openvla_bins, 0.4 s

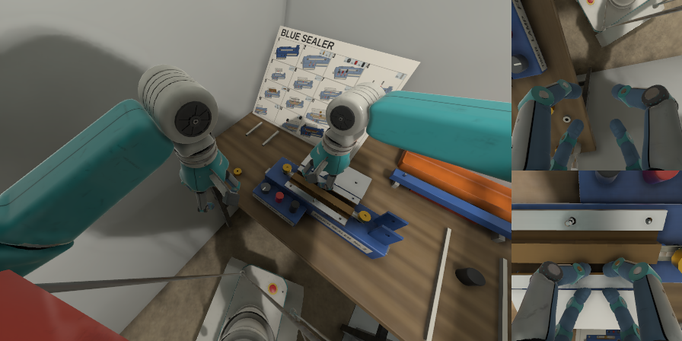R 170 21 458, 3 57 82, -9 -82 57, 24, tips 0 -18 122, 18 0 122, 0 19 123, -19 0 122. L -91 47 374, -1 58 82, -11 81 -57, 48, tips 0 31 123, 31 0 123, 0 -31 123, -31 0 123. Base. Head 20 55. Camera 455, 0 -57 -82

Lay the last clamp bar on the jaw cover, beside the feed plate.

128 128 129 128 128 128 17 128 128 128 129 128 129 128 128 128 128 128 128 128 128 128 128 128 128 98 128 128 128 128 128 128 128 128 128 128 128 128 128 128 128 128 128
